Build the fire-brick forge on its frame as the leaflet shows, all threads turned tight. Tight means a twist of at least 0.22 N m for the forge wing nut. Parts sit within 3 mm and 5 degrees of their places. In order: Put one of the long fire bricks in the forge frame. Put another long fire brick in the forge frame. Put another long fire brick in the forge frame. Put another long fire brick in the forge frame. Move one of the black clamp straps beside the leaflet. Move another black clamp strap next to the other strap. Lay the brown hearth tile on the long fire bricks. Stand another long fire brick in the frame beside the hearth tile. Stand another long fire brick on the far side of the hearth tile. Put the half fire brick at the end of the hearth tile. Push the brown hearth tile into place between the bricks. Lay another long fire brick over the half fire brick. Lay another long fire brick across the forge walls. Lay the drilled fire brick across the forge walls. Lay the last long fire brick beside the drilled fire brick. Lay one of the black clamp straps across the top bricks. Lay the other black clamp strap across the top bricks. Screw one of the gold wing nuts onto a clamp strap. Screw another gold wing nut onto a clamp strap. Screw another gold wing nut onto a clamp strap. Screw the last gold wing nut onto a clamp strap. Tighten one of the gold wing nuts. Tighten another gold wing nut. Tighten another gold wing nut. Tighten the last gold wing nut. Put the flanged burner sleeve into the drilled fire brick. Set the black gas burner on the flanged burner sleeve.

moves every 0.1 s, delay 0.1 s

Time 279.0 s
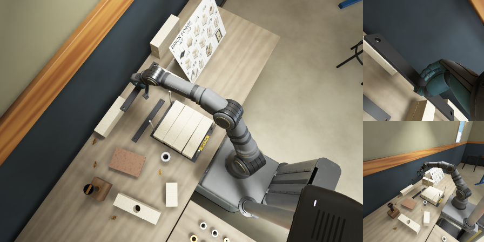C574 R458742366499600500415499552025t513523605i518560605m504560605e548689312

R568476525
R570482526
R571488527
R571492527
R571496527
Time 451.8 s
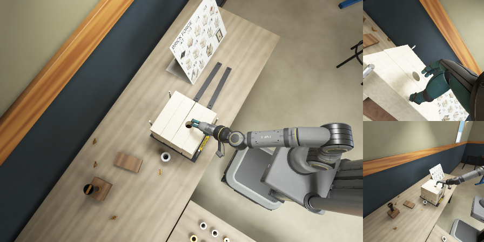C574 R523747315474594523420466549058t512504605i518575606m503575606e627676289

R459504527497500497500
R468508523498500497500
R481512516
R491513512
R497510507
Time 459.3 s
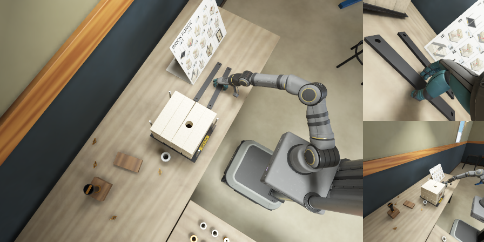C574 R561803389500600500411500546040t513512605i518566606m504565605e639714342

R500500500500501500500t500504500i500494500m500495500
Rt500505500i500493500m500494500
Rt500505500i500498500m500500499
R501500500500500500500t500505499m500501499
Rt500502499i500496499m500498499
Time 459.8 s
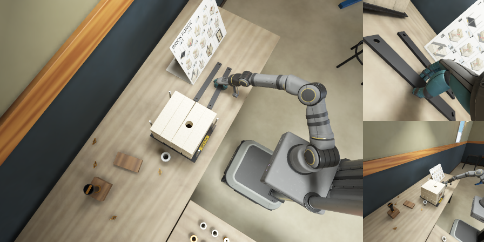C574 R561803389500600500411499546028t513518605i518559606m504559606e639714341

R500500500t500509498i499490498m500494499
Rt501517495i499484495m500491498
Rt502523493i499482495m500491498
Ri500484495
Rm500493498
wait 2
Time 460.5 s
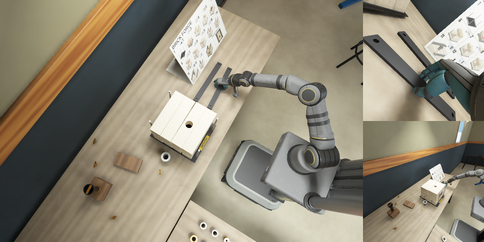C574 R561804389499600500411499546024t513520604i518556606m503557605e639714341

R500491500
R500480499
R498463496500503500500
R497448491500507500500
R495436485500512500500
R494432480500516500500
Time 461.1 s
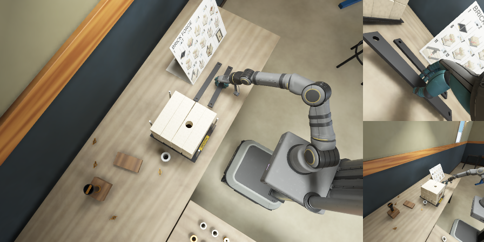C574 R561793388500600500413500550025t513520604i519556606m503557605e640707339

R494431477500519500500
R493431475500520500500e489452450
R493432475500521500500e491459450
R493432475501521500500e494466453
R493432475501521500500
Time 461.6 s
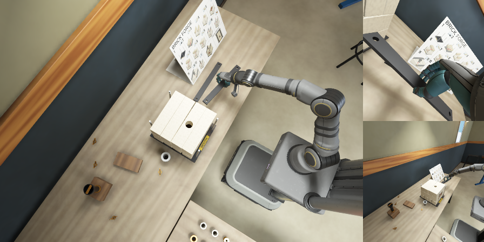C574 R558767379500600500429500570025t513520604i519556606m503557605e635687321

R493432474500522500500
R493433474500522500500
R493434473500523500500
R492438473500522500500
R493444474500522500500
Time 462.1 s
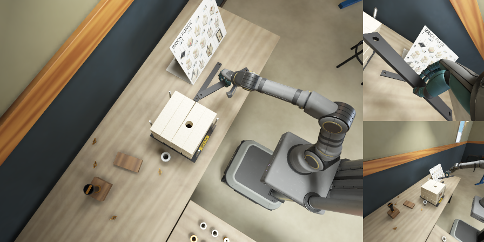C574 R555741368500600501453499588025t513520604i519556606m503557605e634678305

R494462478500518500500
R495481483500514500500
R497494490500509499500
Rm501492497
R500499499
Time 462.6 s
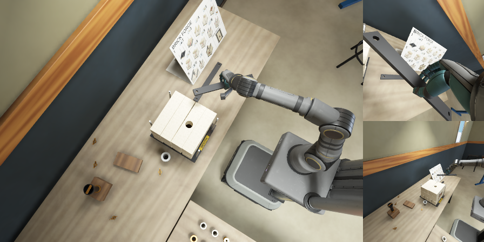C574 R552730361500600501473499596025t513520604i519556606m503557605e632676300

R501499500500500500500
R501498500
hold
B502502500
B508510500
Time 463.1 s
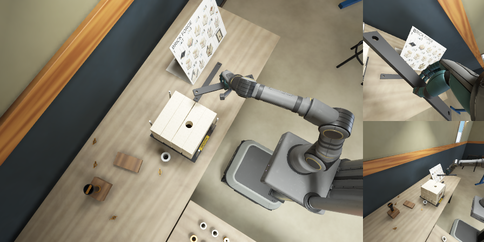C574 R553731361500600501474499596025t513520604i519556606m504557605e632677300

B517520500
R497499499 B526531501
B533539501
B539546501
B542549501
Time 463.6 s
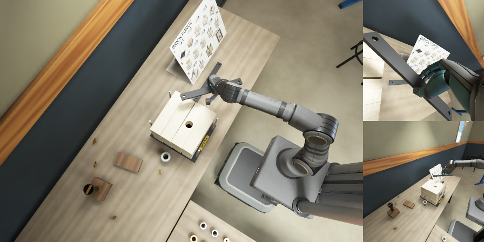C574 R536731355500600501473499596025t513520604i519556606m504557605e617677295

B542550501
B540548501
B537544501
B531537501
Rt503523492i498485495m500492496 B524529500
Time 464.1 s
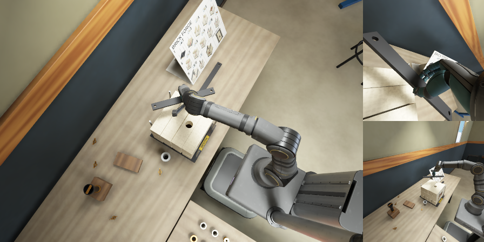C574 R504731343500600501473499596025t513520604i519556606m504557605e587677284

B515518500
hold
hold
R503496500500501500500 B500500500
R501493496500505500500
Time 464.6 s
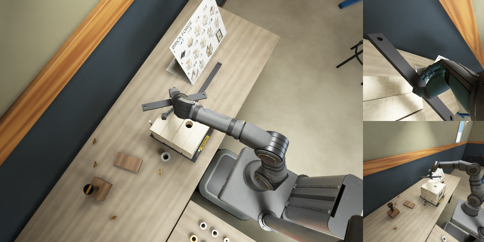C574 R497731341500600501473499596024t515520604i517557605m504557604e577677281

R499490490500511499500
R501489484500518499500
R503491477500522498500
R503496469500524498500
R503500465500525498500t500523493
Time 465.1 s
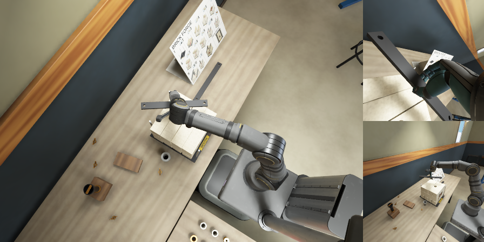C574 R497728335502600500492500600024t515520604i517557605m504557604e574677279

R504504462500525498500
R504506461500526498500
R504508460500525498500
R504510461500525498500
R504513463499525498500
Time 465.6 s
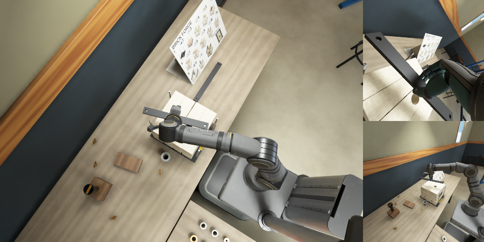C574 R498731320504600499526499596024t514519604i517556605m504557604e569678277

R503516467499524498500
R502522477499520498500
R501526488499515499500
R501521496499509499500
hold
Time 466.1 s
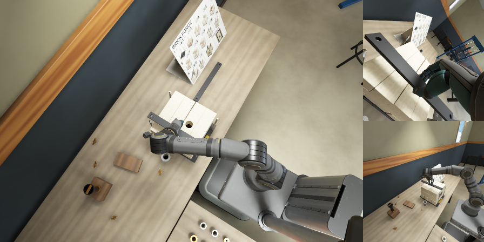C574 R499740310506600497552499585024t514519604i517556605m504557604e562682276

R501503500
hold
hold
hold
hold
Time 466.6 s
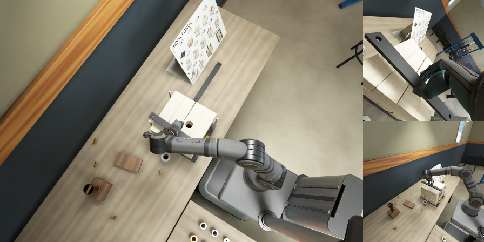C574 R499742309506600497554500584024t514520604i517556605m504557604e561683276

R501497501
R502497501
hold
Rt500523493i500485495m500493498
hold
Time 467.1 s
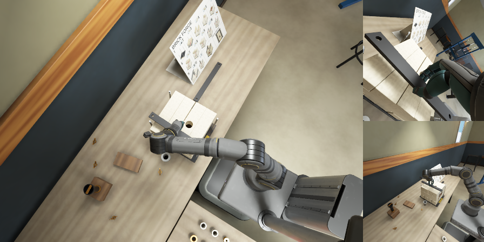C574 R499742309506600497554500584024t514520604i517556605m504557604e561683276

hold
R497499496501497501500
R494501492501495501500
R492502490501495501500
R493503491500496501500
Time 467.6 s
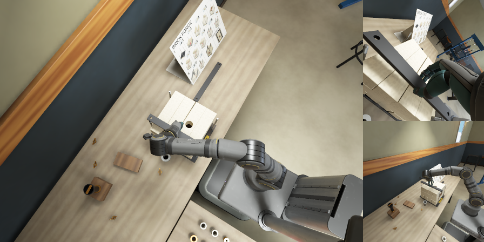C574 R498743308506600498552499586025t512520604i518556605m504557605e561683276

hold
R499500498
hold
hold
hold
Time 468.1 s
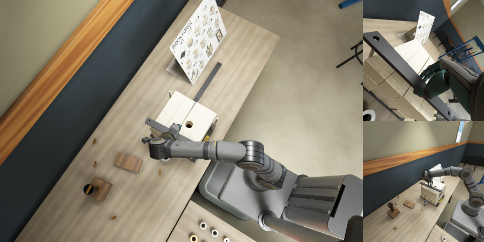C574 R496744306505600498549500587025t512520604i518556605m504557605e561683275

R500498500500503499500
R499499500500506498500
R499500500500506497500
R499501500500504498500
R500500501
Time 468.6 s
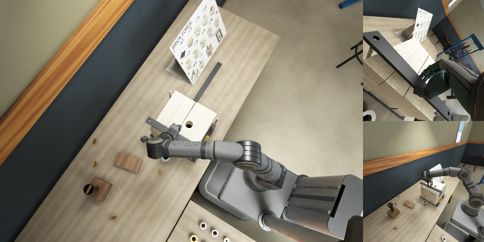C574 R496744306507600497554498584025t512520604i518556605m504557605e559685276

Rt503523492m500491496
R501499501
hold
hold
R501499500
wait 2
